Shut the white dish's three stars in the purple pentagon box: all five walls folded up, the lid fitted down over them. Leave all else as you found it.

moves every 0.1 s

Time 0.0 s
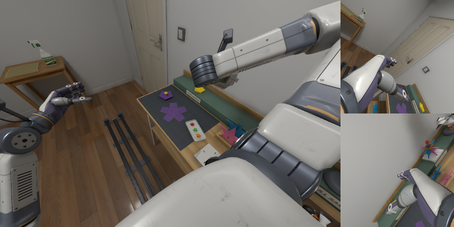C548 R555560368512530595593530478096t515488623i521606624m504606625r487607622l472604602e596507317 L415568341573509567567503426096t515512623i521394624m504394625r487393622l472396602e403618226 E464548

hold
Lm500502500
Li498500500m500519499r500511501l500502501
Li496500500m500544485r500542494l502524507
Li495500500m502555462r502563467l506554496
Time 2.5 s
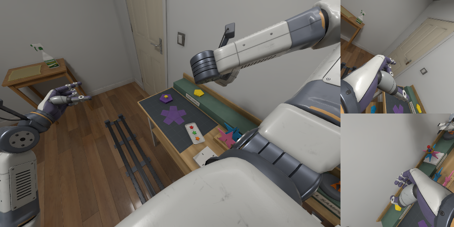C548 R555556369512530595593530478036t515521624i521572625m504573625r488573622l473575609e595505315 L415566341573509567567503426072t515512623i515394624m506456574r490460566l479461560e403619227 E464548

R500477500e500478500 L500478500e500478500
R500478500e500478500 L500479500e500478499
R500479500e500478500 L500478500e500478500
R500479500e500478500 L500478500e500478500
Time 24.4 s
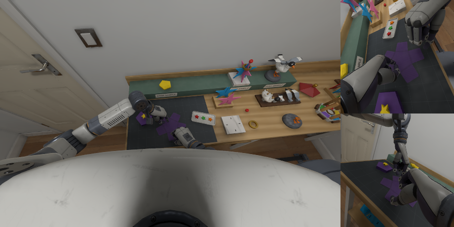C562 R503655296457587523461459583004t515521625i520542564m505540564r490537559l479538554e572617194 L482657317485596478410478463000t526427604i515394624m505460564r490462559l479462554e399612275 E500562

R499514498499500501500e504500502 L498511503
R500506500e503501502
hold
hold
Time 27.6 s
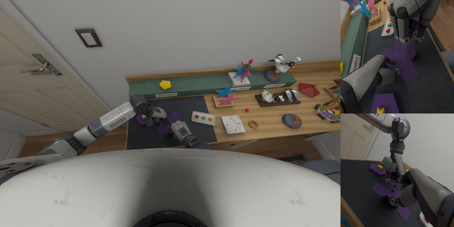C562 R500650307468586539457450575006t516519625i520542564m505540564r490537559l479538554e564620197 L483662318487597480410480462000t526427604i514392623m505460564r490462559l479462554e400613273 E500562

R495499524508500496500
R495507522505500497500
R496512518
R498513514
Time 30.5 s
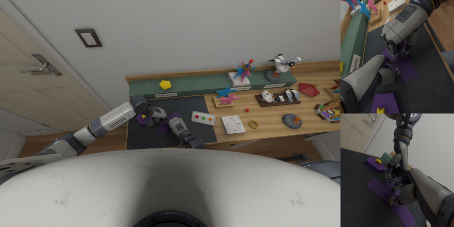C562 R499659316471585544455447572003t515522624i520542564m505540564r490537559l479538554e562626206 L483662317487597480410480462000t526427604i514393623m505460564r490462559l479462554e400613273 E500562

R501486493
R502486489
R503489485
R503491483
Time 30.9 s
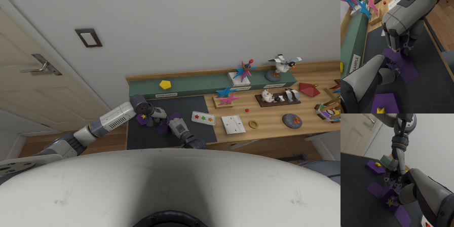C562 R499654312471585544455447572005t515521625i520542564m505540564r490537559l479538554e562623201 L483662317487597480410480462000t526427604i514393623m505460564r490462559l479462554e400613273 E500562

R505493481500499500500
R508495481499496500500
R516498488498490500500
R522500497496485500500
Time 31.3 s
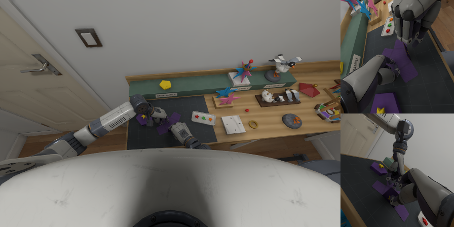C562 R503652305469586541450448570005t515521625i520542564m505540564r490537559l479538554e573620199 L483662317487597480410480462000t526427604i514392623m505460564r490462559l479462554e400613273 E500562

R526502504495482499500e582495551
R526503506495481499500e581485561
R524506511495480499500e578475573
R523508516495480500500e570466582
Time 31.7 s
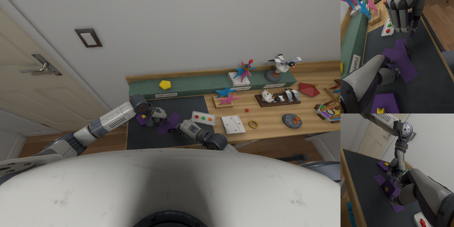C562 R512653306461588527433453557005t515521625i520542564m505540564r490537559l479538554e605615222 L483662317487597480410480462000t526427604i515393623m505460564r490462559l479462554e400613273 E500562

R521510519495483500500e555462579
R519510519495486499500e537464568
R516509517496488499500e520474549
R513507515496490499500e507487529
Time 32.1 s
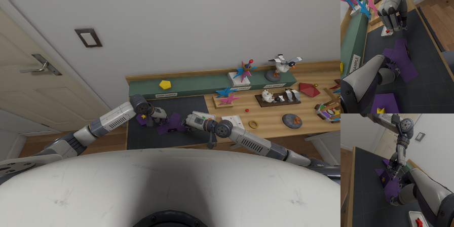C563 R520657313458590512421457544005t515521625i520542564m505540564r490537559l479538554e621602249 L483662317487597480410480462000t526427604i515393623m505460564r490462559l479462554e399613273 E500562

R508504510497492500500e500497514
R503501505e499500506
R500500501500498501500
R500500500
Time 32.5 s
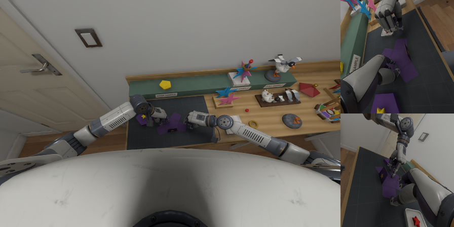C562 R522658315457590507418458539004t515521625i520542564m505540564r490537559l479538554e621601253 L483662317487597480410480462000t526427604i515393623m505460564r490462559l479462554e400613273 E500562

hold
hold
R497506502500501500500
R494512504
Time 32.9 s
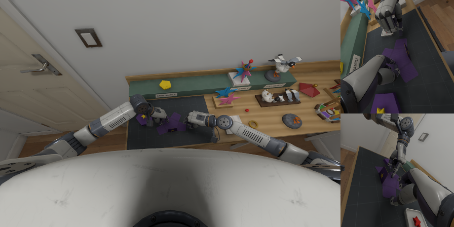C562 R522660316457590508418458540005t515521625i520542564m505540564r490537559l479538554e621601253 L483662317487597480410480462000t526427604i515392623m505460564r490462559l479462554e400613273 E500562

R494512503
R496507501
R498503501
R496503501
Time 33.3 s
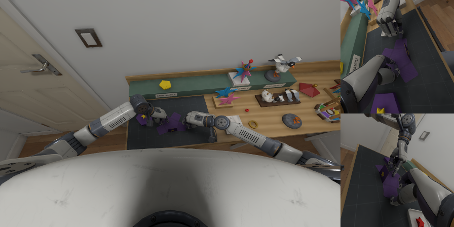C562 R520662316457590508418458540004t516522624i520542564m505540564r490537559l479538554e619604253 L483662317487597480410480462000t526427604i515392623m505460564r490462559l479462554e399613273 E500562

R493502501
R491502501
R492499501
R494496500
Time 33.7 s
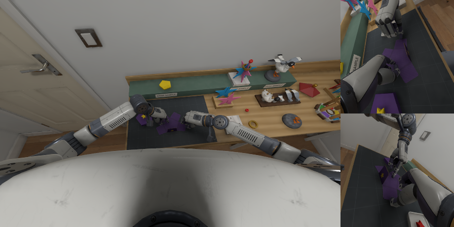C562 R518661317458590507418459540009t514517625i520542564m505540564r490537559l479538554e618604255 L483662317487597480410480462000t526427604i514393623m505460564r490462559l479462554e399613273 E500562

R495492500
R495488500502501502500
R494485500504501503500
R492484500505501503500
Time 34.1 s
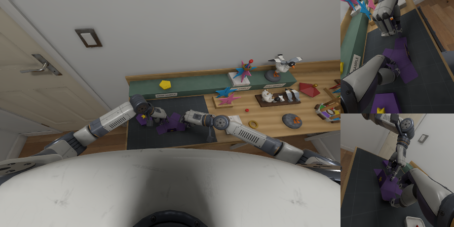C562 R517656317456589511419456539011t514515625i520542564m505540564r490537559l479538554e619603254 L482662317487597480410480462000t526427604i514394623m505460564r490462559l479462554e399613273 E500562

R488483501505500503500
R484484502506500503500
R479487503506500504500
R476492503505500504500
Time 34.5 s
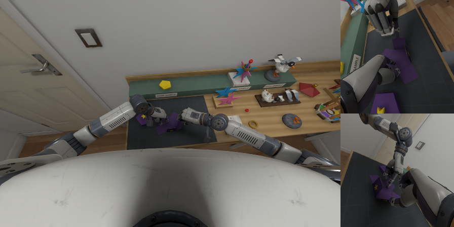C562 R511650318453587517421450535007t515518625i520542564m505540564r490537559l479538554e618604255 L482662318487597480410480462000t526427604i513395624m505460564r490462559l479462554e399613273 E500562

R474500503504500503500
R476508503503500502500
R481513502
R487513502
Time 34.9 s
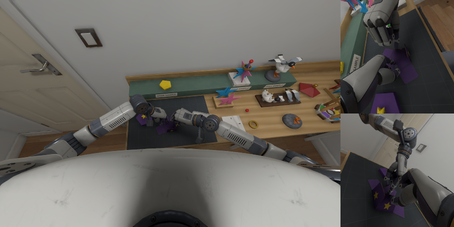C562 R502653318451585520422447533004t515521625i520542564m505540564r490537559l479538554e611611255 L483662317487597480410480462000t526427604i514394624m505460564r490462559l479462554e400613273 E500562

R492513501
R496514501
R498513501
R500511501
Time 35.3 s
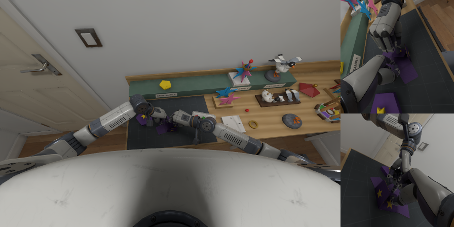C562 R501658319451585520422447533004t515522624i520542564m505540564r490537559l479538554e609613257 L483662317487597480410480462000t526427604i514394623m505460564r490462559l479462554e400613273 E500562

R500509500
R501506500
hold
R501502501
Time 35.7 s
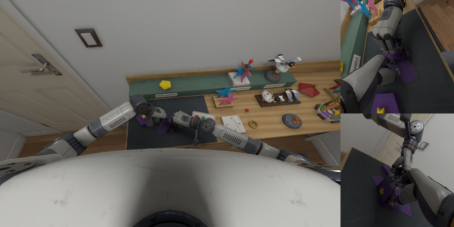C562 R501660319451585520422447533003t515522624i520542564m505540564r490537559l479538554e609613257 L483662317487597480410480462000t526427604i514394623m505460564r490462559l479462554e400613273 E500562

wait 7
R499501500
hold
hold
hold
L499500499
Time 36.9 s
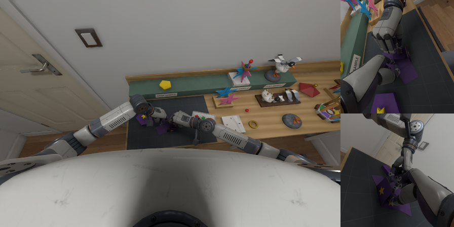C562 R501660319451585520422447533003t515523624i520542564m505540564r490537559l479538554e609613257 L483662317487597480410480462000t526427604i514394623m505460564r490462559l479462554e400613273 E500562

L499496498
L499493493
L498492489
L497495484
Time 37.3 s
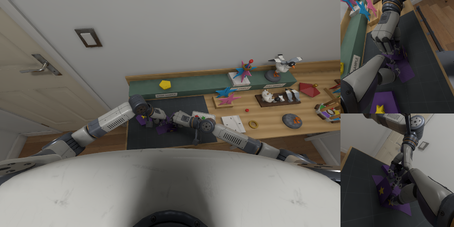C562 R501660319451585520422447533003t516523624i520542564m505540564r490537559l479538554e609613257 L482659314485597479410478463000t526427604i515394624m505460564r490462559l479462554e398613273 E500562

L497499482
L498504484
R500500500 L498507490
R501496500 L499508495
